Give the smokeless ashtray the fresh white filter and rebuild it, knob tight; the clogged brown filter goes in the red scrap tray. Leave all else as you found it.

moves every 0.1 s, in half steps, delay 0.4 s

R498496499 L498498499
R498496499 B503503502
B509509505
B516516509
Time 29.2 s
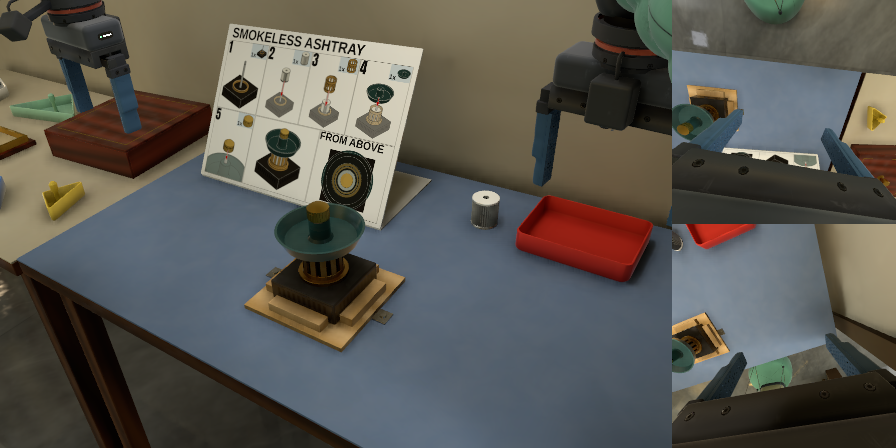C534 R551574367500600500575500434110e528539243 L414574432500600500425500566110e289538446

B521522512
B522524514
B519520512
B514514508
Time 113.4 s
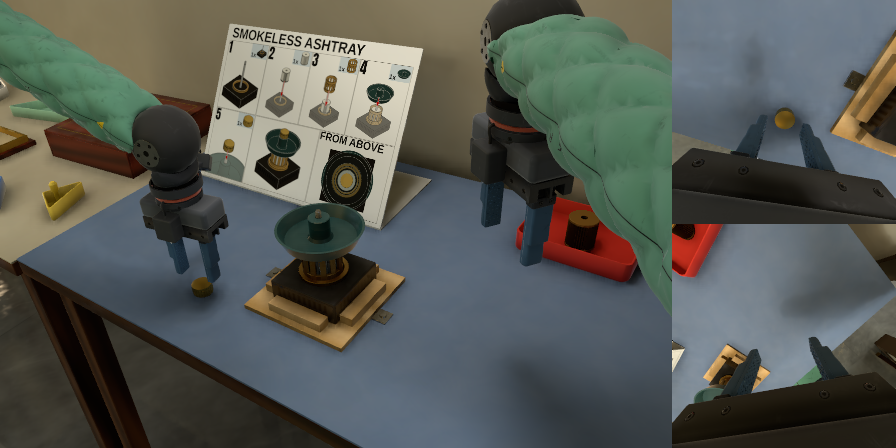C534 R535595382500600500532500405068e530543255 L434633424500600500591500458046e324524455

L498518499
L498524499
L498524499
L498520499
L498512499
hold
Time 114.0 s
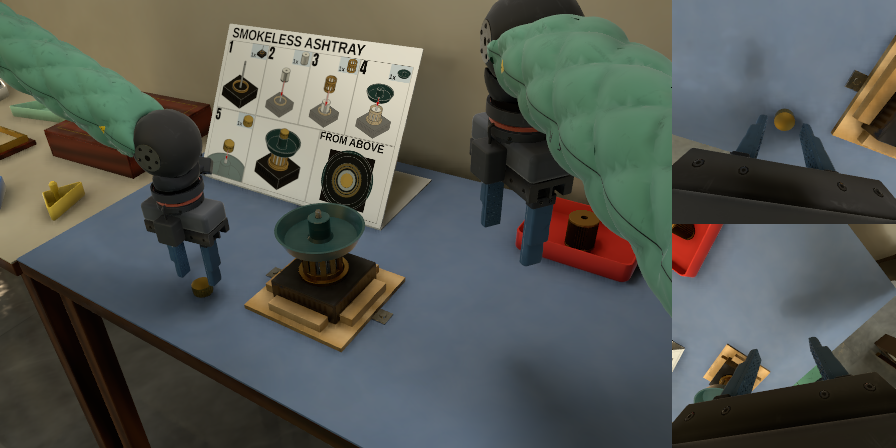C534 R535595382500600500532500405068e530543255 L434636424499600500591500458046e325525456

hold
L497498501500500500460
L497498501500500500460
L498498499500500500460
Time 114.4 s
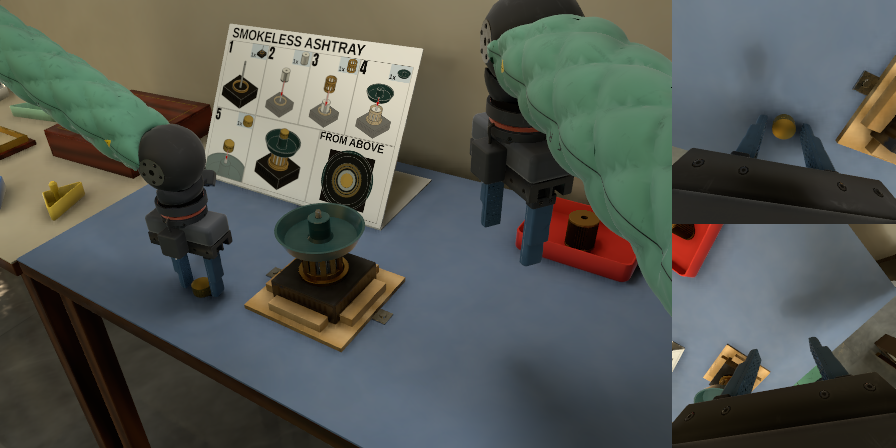C534 R535595382500600500532500405068e530543255 L434641423500600500591500458046e327527457

L496498498501500498466
hold
hold
hold
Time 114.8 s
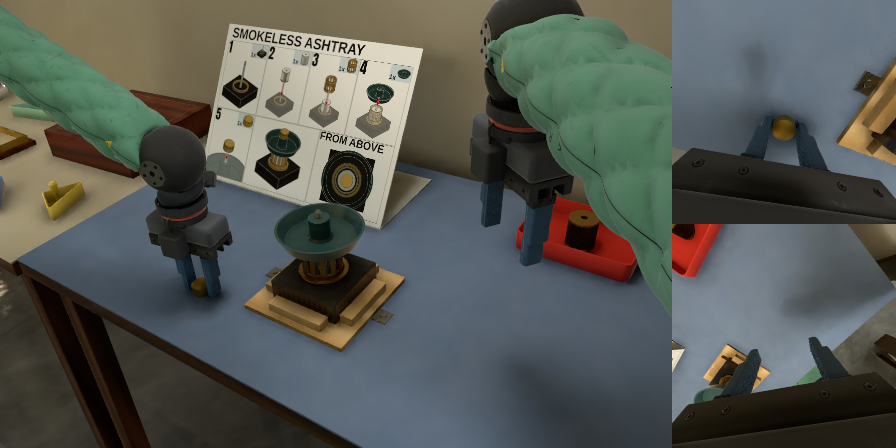C534 R535595382500600500532500405068e530543255 L434641424499600500591501458029e327527457

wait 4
L498498499
hold
hold
L498482499500496500500
L500460500500486500500
L507430499500468500500e501468480
L517408497500452500500e505452469
L532402494500444500500e519450463
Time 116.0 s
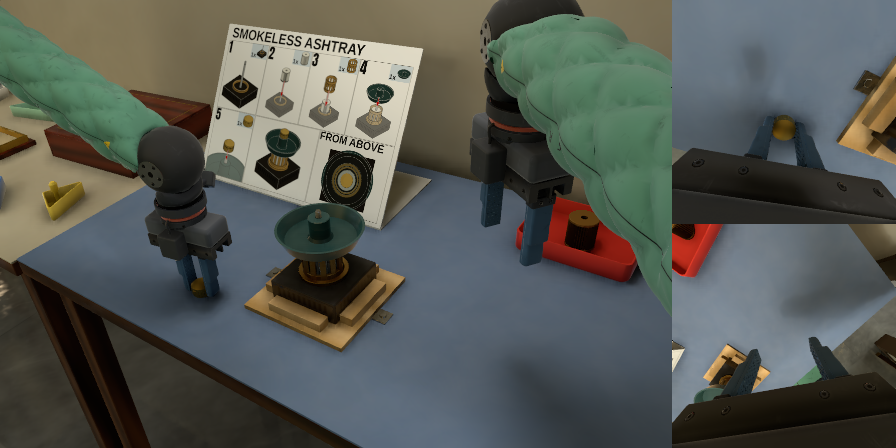C534 R535595382500600500532500405068e530543255 L434640423500600500591500458029e326526457

L546408494500442500500e534454459
L559418494500444500500e550460458
L569426492498444499500e563464456
L579434491498442499500e575468453
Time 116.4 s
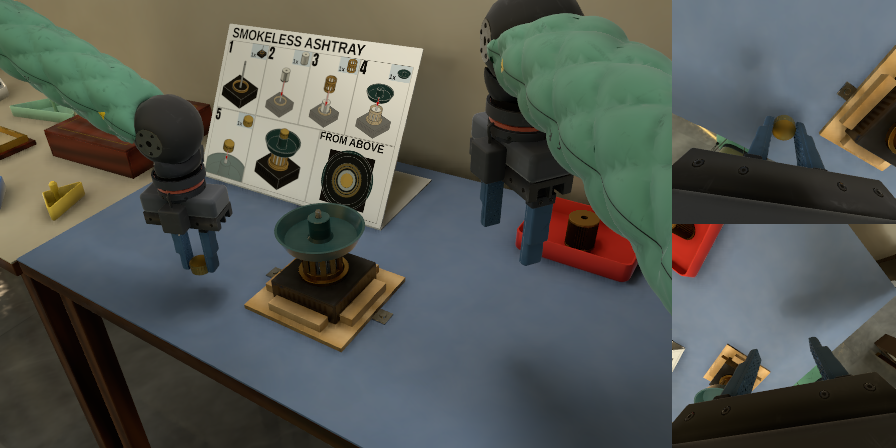C534 R534595382500600500532500405068e530543255 L437625423500600500599500485029e326515449

L585442491501440498500
L588456491501442498500
L591466488501444498500
L583484491500450500500
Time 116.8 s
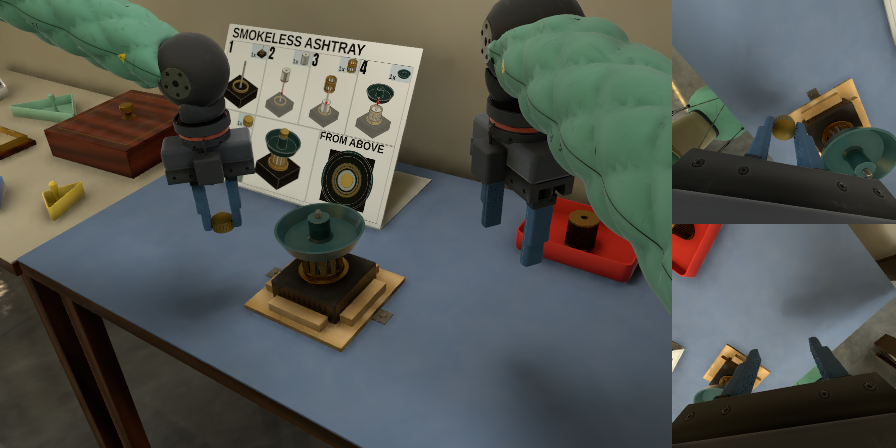C534 R535595382500600500532500405068e530543255 L452607422500600499596500528029e336505438

L569498492500458500500
L540510496501472498500
L517514497501482498500
L502508501
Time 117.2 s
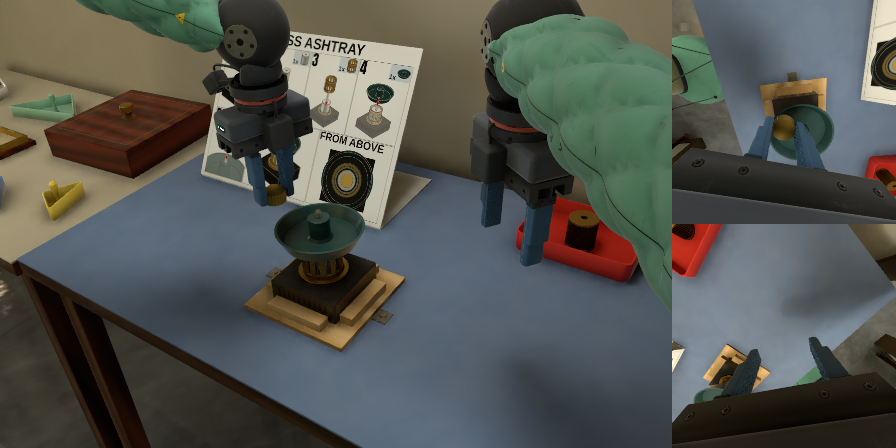C534 R535595382500600500532500405068e530543255 L472599419500600500575500567029e354501427

L497500501
hold
hold
hold
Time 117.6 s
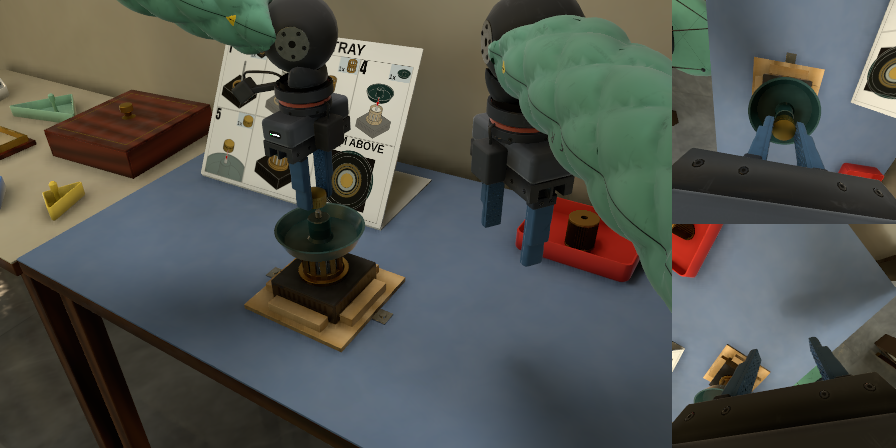C534 R535595382500600500532500405068e529543255 L480602418500600500560500580029e361501424

hold
hold
hold
hold
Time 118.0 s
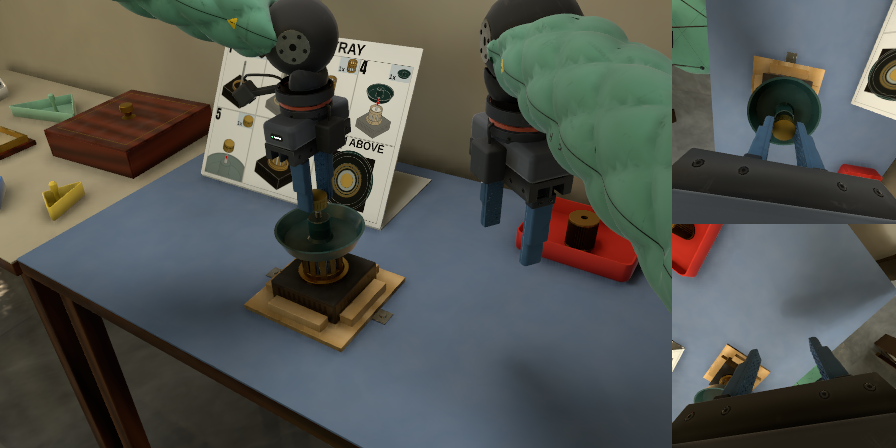C534 R535595382500600500532500405068e530543255 L480602418500600500560500580029e361501424

hold
L496496500
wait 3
L498504499
L498512499
L498514499
L497512501
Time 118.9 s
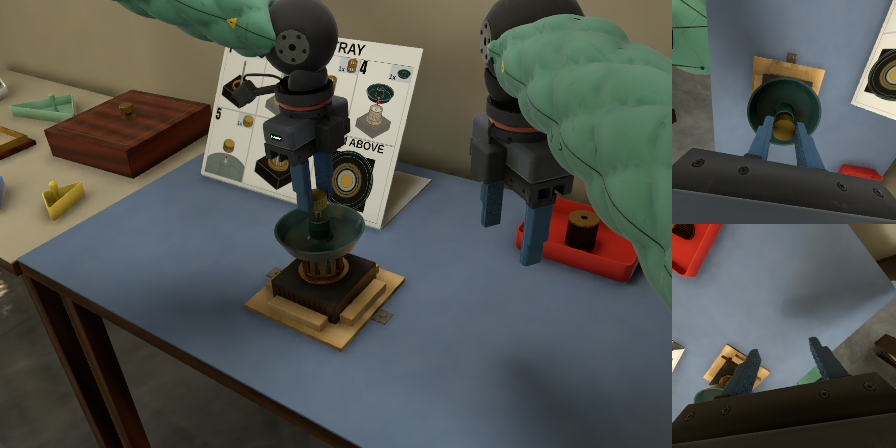C534 R535595382500600500532500405068e530543255 L480602419500600500560500580029e361501424

L496506500
L496500500500498500500
hold
hold
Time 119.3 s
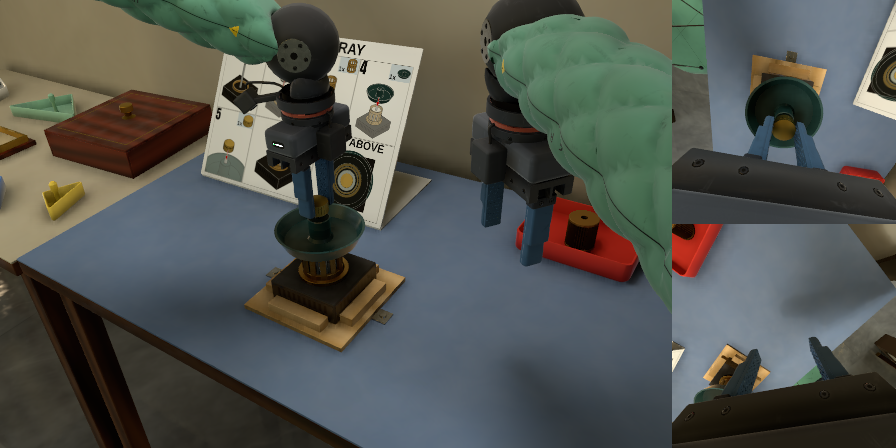C534 R535595382500600500532500405068e530543255 L481605418500600500560500580029e362502425

L496498500500546500500
L496500500500594500500
L495500502500610500500
L496500500500610500500e506562555
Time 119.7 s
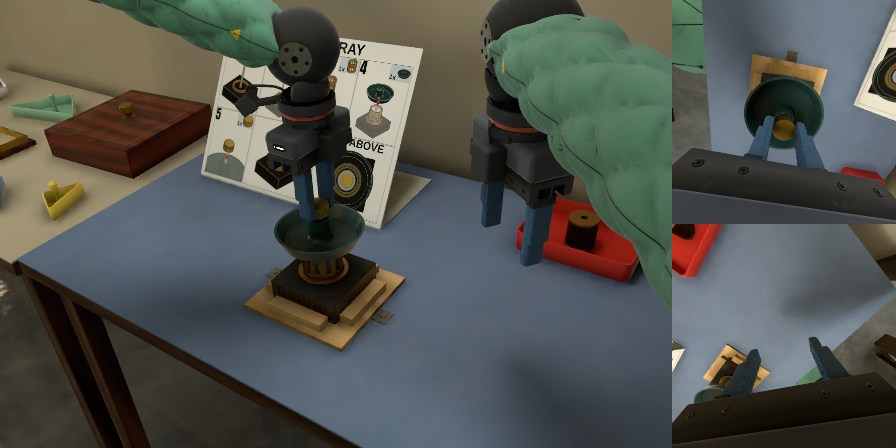C534 R535595382500600500532500405068e530543255 L481605418500600500560500580029e362502424

L496500500500608500500
L497500501500610500500
L497500501500612500500e511564546
L497500501500610500500
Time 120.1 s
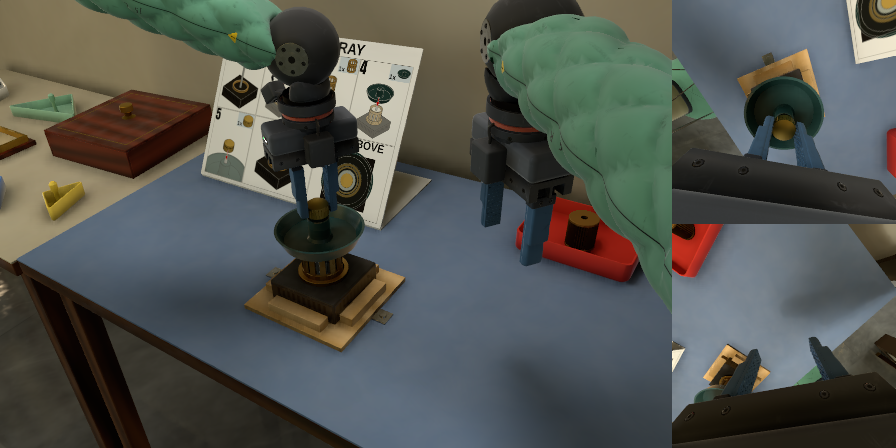C534 R535595382500600500532500405068e529543255 L481605418500600500599500516029e360512436

L497500501500612500500
L497500501500608500500e512558533
L497500501500608500500
L496500500500612500500
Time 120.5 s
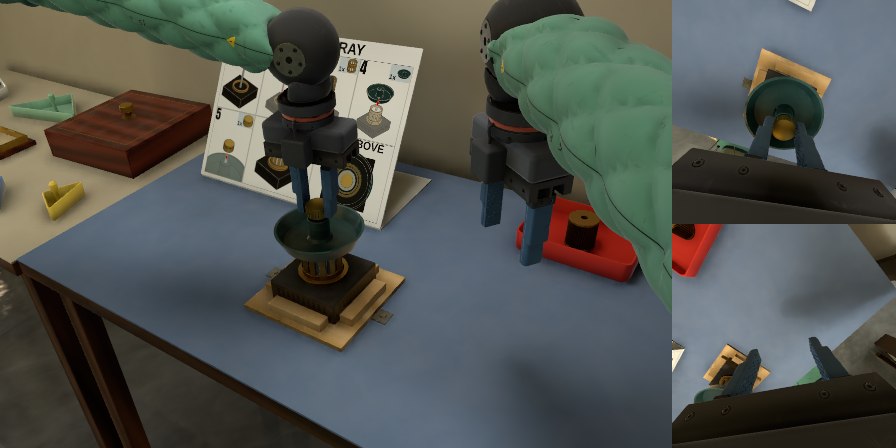C534 R535595382500600500532500405068e529543255 L481606418500600500578500438029e359523445

L496500500500614500500e514554525
L496500500500610500500
L496500498500610500500
L496500500500610500500e516550517
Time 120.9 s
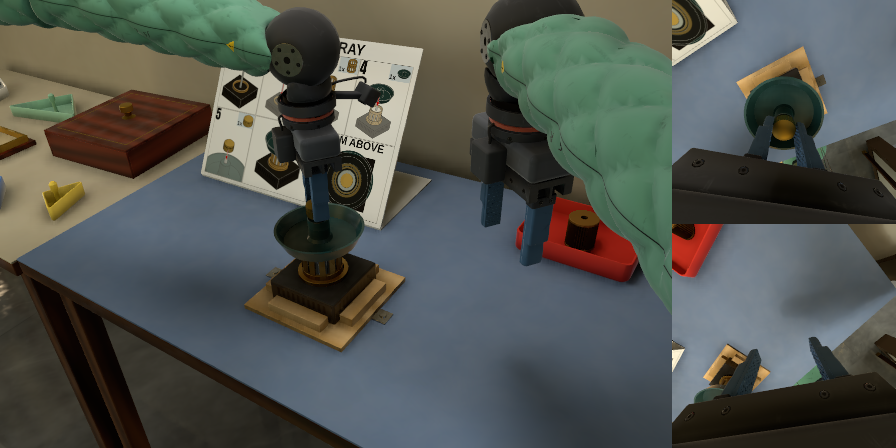C534 R535595382500600500532500405068e529543255 L481606418500600500507500400029e359534452

L496500500500610500500
L496500500500608500500
L496500500500608500500e516544513
L496500500500610500500
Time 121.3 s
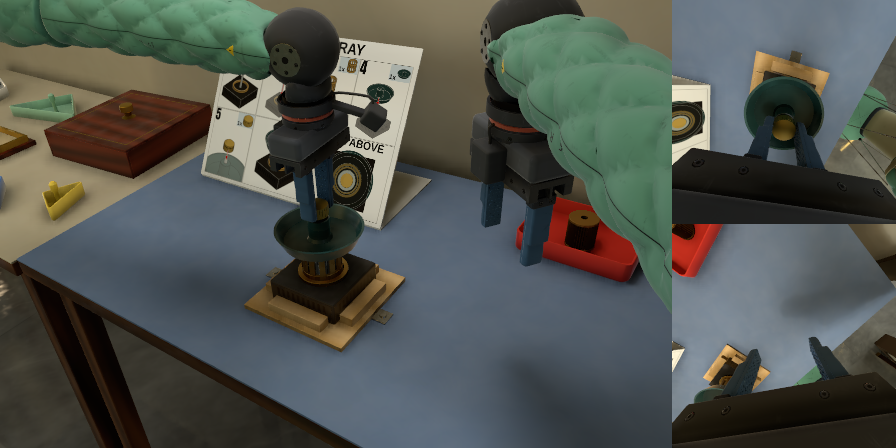C534 R535595382500600500532500405068e530543255 L481606418500600500430500428029e359542457

L496500500500610500500
L496500500500612500500e515542510
L496500500500610500500
L496500500500610500500
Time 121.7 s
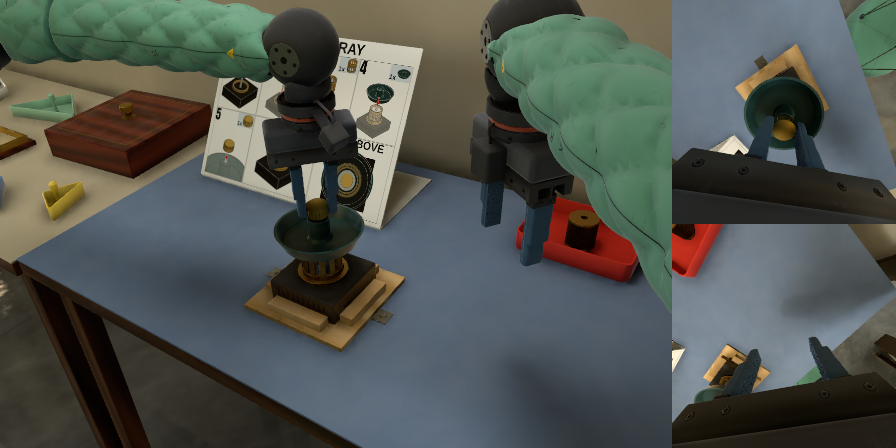C534 R535595382500600500532500405068e530543255 L481606418500600500400500502029e360550460

L496500500500612500500e515538505
L496500500500602500500
L496500500500564500500
hold
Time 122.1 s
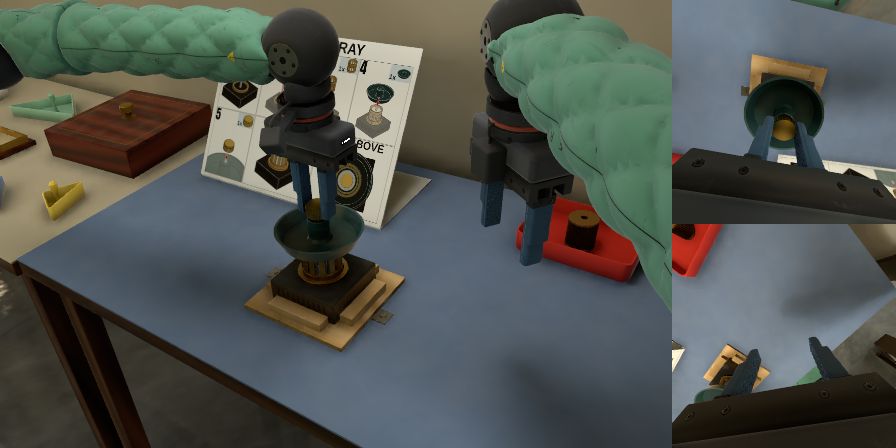C534 R535595382500600500532500405068e530543255 L480606418500600500435500576029e361558462

hold
hold
L496498500500500500510
L496498500500494500509
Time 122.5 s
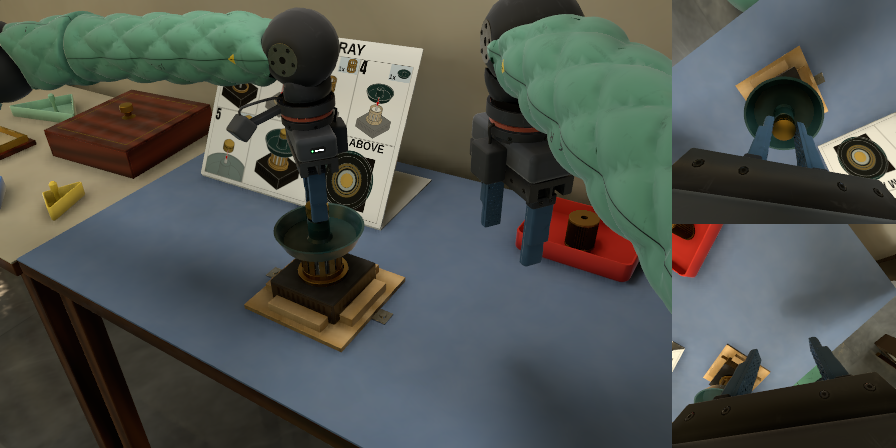C534 R535595382500600500532500405068e530543255 L480606418500600500478500598029e362561463

L496498500500454500500
L496494500500412500500e506482492
L496494498500394500500
L498496499500392500500
L498496499500392500500e505478489
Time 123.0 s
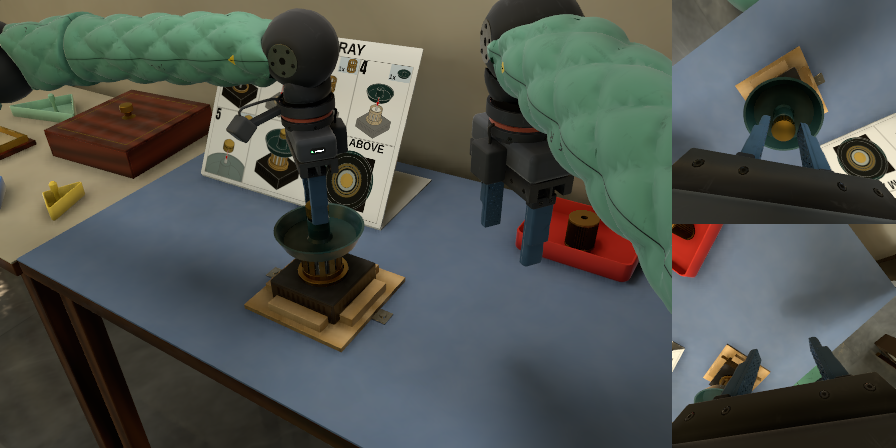C534 R535595382500600500532500405068e530543255 L480606418500600500464500593038e362561463

L497498501500392500500
L496496500501392498500
L496496500501390498500e506474488
L498496499500392500500
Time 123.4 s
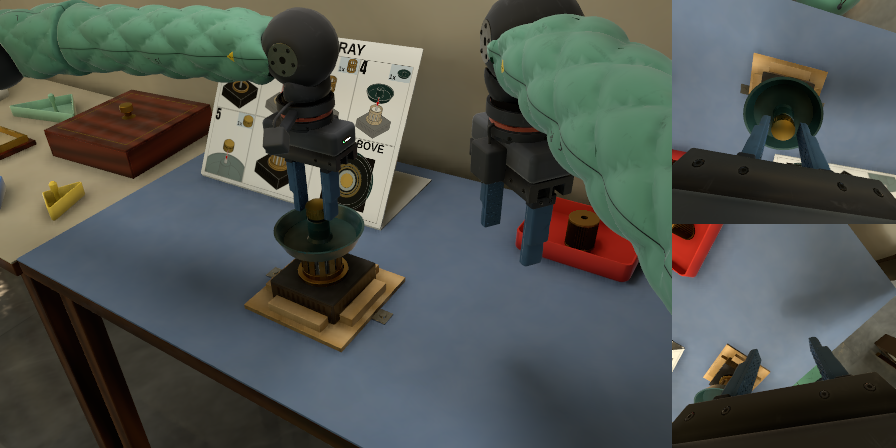C534 R535595382500600500532500405068e530543255 L480606418500600500407500538038e361554461

L498496499498390499500e508472484
L498496499498392499500
L496496498500394500500
L496496498500390500500e510468480
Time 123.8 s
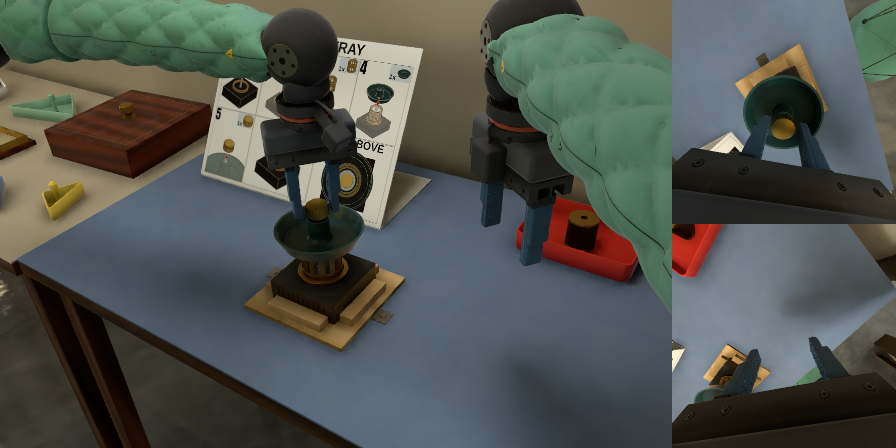C534 R535595382500600500532500405068e530543255 L480606418500600500410500456038e360546458

L497496501500390500500
L497496501500390500500
L496496498501392498500e511466474
L496496500500392500500
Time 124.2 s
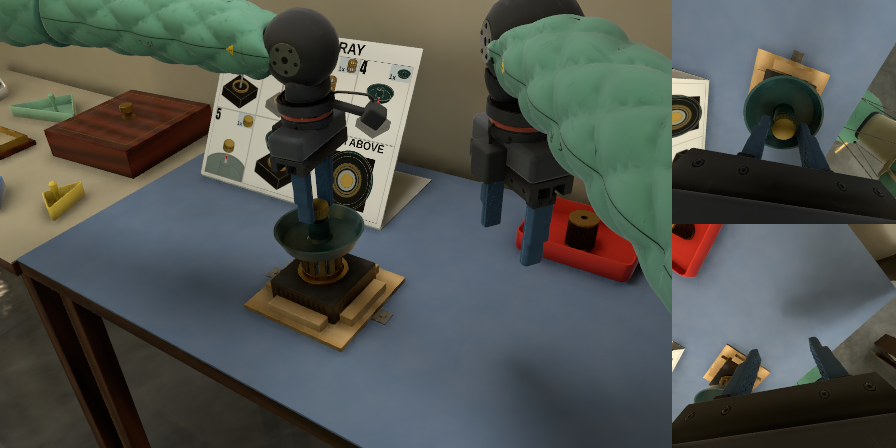C534 R535595382500600500532500405068e530543255 L480606418500600500471500404038e359538454

L496496498500392500500e514464471
L498498499500390500500
L497496501500394500500e515462465
L497496501500392500500
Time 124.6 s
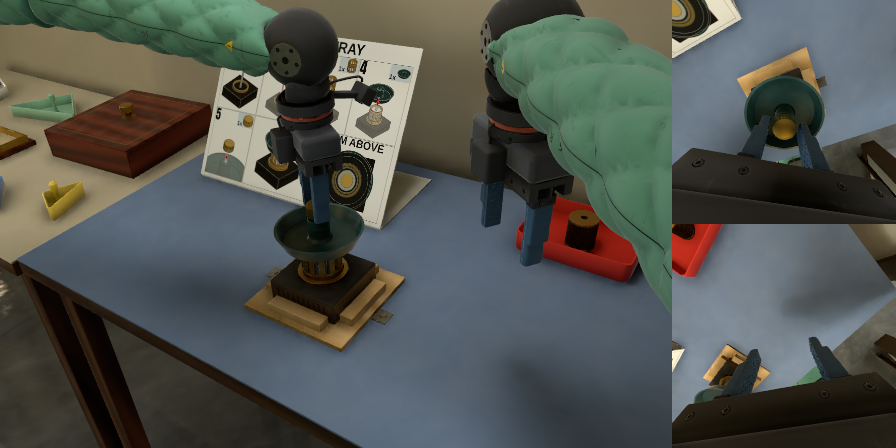C534 R535595382500600500532500405068e529543255 L480605418500600500552500415038e358528449

L498494499500392500500
L497496501500390500500
L496496500500398500500
L496496500500436500500
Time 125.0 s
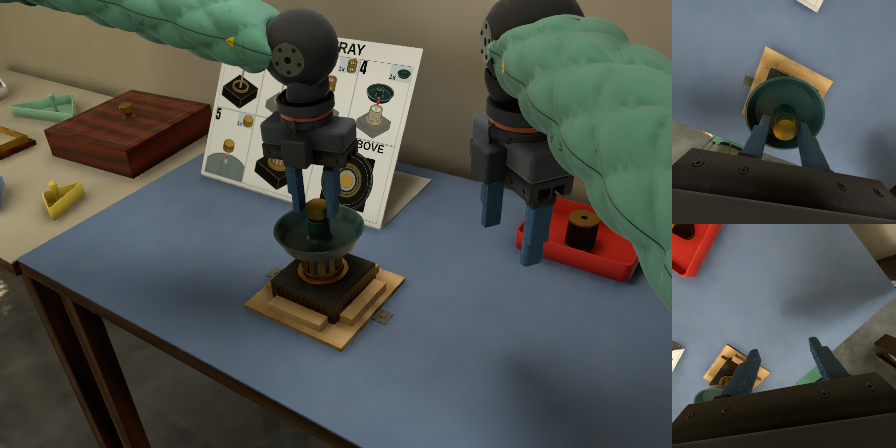C534 R535595382500600500532500405068e530543255 L480606418500600500598500481038e359517441

hold
hold
L498498499500500500462
Le518506496
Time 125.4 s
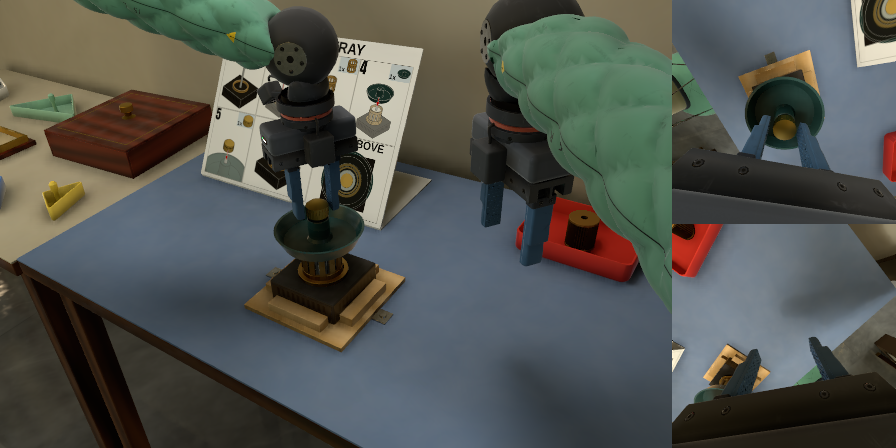C534 R535595382500600500532500405068e530543255 L480605418500600500588500548038e360509433

hold
hold
hold
hold
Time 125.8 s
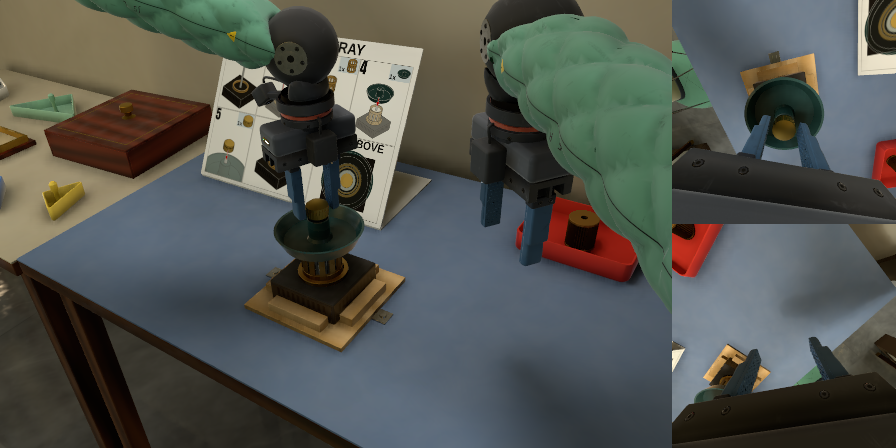C534 R535595382500600500532500405068e530543255 L480605418500600499587500549037e360508432

L496498498501508498500
L496498498501548498500
L496498498500588500500
L496498500500606500500
L496498498500608500500
